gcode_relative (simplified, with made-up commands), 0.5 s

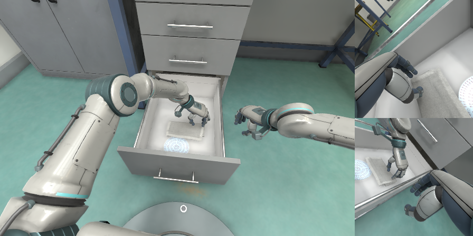R 520 -155 276, 7 4 -100, 87 49 9, 33, tips 15 24 122, 21 72 123, 4 71 123, -12 72 120, -28 74 108. L 610 3 135, -1 0 -100, -12 99 0, 33, tips 15 -23 122, 21 -72 123, 4 -72 123, -13 -72 119, -28 -73 108. Camera 124 14 786, 61 12 -79, 19 -98 0

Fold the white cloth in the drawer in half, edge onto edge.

T1 G91 G1 X0.0 Y0.1 Z0.0
T2 G91 G1 X-3.4 Y-2.5 Z-1.8 A0.5 B-1.4 C-1.8 S31.9
T2 M100 (thumb) -0.2 -0.9 0.0
T2 M100 (index) 0.0 2.5 -0.5
T2 M100 (middle) 0.0 1.0 0.0
T2 M100 (ring) 0.0 3.0 0.0
T2 M100 (little) 0.0 2.2 -0.4
